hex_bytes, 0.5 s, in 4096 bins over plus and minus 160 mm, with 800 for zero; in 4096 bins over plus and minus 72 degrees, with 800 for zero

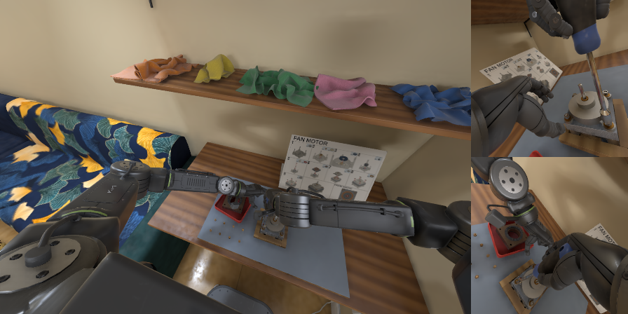R 113 508 251, -3 100 -4, 0 4 100, 21, tips 12 21 104, 20 54 106, 4 55 105, -9 36 47, -18 35 43. L 113 615 329, 42 89 -19, -87 33 -36, 49, tips 13 -8 104, 20 -70 106, 5 -70 105, -8 -34 55, -18 -33 50. Base. Camera 753, 0 71 70, 100 0 0

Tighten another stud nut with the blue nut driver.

80E7E87D48247E2467EC7800800800800800800800800800800800800800800800800801800800800800629800800800800800800800800800800800800800800800800800800
